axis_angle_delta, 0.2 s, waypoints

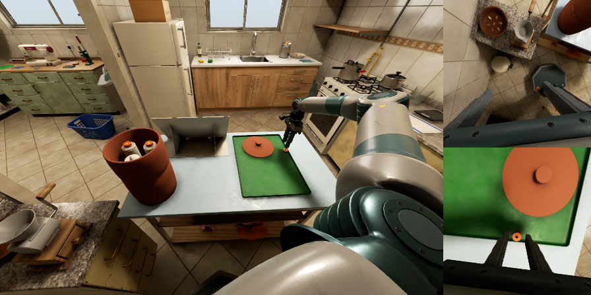R 513 -741 75, -1 1 -100, 86 -50 -1, 40. L 366 481 501, 0 0 -100, 0 -100 0, 128. Base. Head -31 43. Camera 125 -44 687, 63 -37 -68, -51 -86 0

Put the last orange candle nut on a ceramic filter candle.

right position: -0.1 -1.2 -2.0; rotation: -0.25 -0.03 0.97 2.3
left position: 0.0 0.0 0.0
base: 0.0 0.0 0.0
